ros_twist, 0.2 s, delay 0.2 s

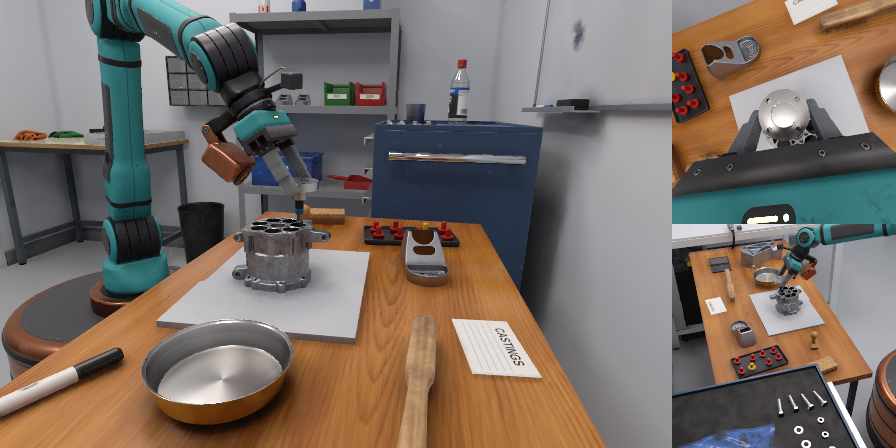R 673 -416 173, 53 -5 -85, -10 -100 -1, 62. Camera 834 -1044 287, -15 95 -27, 99 16 1

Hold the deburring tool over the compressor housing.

twist: {linear: {x: -0.022, y: 0.025, z: 0.001}, angular: {x: 0.00, y: 0.00, z: 0.00}}
gripper: {position: 0.052}
